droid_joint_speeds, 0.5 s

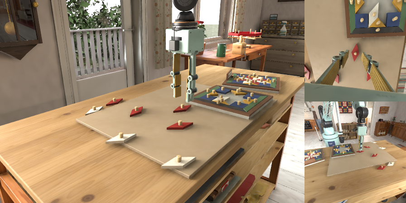R joints -33 37 108 -1 36 134, 643 396 909, 0 -1 -100, -98 18 0, 56. Torso joints 84. Camera 152 1122 1198, 63 -70 -35, -75 -67 -2

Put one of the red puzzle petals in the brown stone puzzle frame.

[0.00, 0.00, 0.01, 0.01, -0.01, -0.02, 0.68, 0.000]
